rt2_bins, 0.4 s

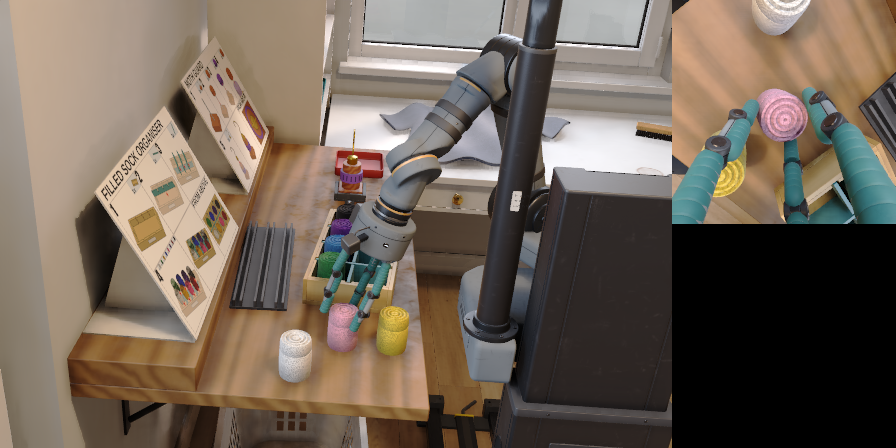R 29 407 72, -3 32 -95, -9 94 32, 56. Base. Camera -1170 422 839, 90 1 -45, 4 -100 6

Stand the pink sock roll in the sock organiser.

0 134 127 184 128 127 126 159 128 128 128
